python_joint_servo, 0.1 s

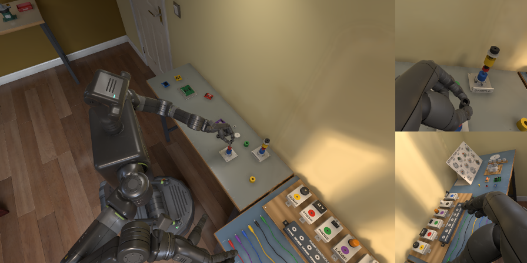R joints 90 143 -41 137 102 -63 98, 206 -463 1320, 79 29 -54, 32 -95 -4, 96, tips 15 -12 123, 21 106 124, 4 106 125, -13 107 122, -28 104 102. L joints 38 19 -55 114 5 -76 106, 487 -32 994, 32 -66 -68, -90 -43 0, 2, tips 16 -34 124, 16 -58 125, 6 -45 63, -10 -43 56, -22 -42 51. Torso joints 357. Base. Camera 126 -534 1962, 19 53 -83, 94 -34 -1
right.servo_j([1.575, 2.500, -0.723, 2.400, 1.778, -1.102, 1.708])
right.gripper.move(0.096)
right.move_thumb(0.015, -0.012, 0.123)
right.move_index(0.021, 0.106, 0.124)
right.move_middle(0.004, 0.106, 0.125)
right.move_ring(-0.013, 0.107, 0.122)
right.move_little(-0.028, 0.104, 0.102)
left.servo_j([0.662, 0.333, -0.951, 1.996, 0.080, -1.323, 1.847])
left.gripper.move(0.002)
left.move_thumb(0.016, -0.034, 0.124)
left.move_index(0.016, -0.058, 0.125)
left.move_middle(0.006, -0.045, 0.063)
left.move_ring(-0.010, -0.043, 0.056)
left.move_little(-0.022, -0.042, 0.051)
torso.move(0.357)
base.move(0.000, 0.000, 0.000)

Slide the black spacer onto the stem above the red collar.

left.servo_j([0.657, 0.332, -0.953, 1.992, 0.074, -1.317, 1.848])
left.gripper.move(0.000)
left.move_thumb(0.018, -0.045, 0.120)
left.move_index(0.018, -0.047, 0.122)
left.move_little(-0.021, -0.041, 0.052)
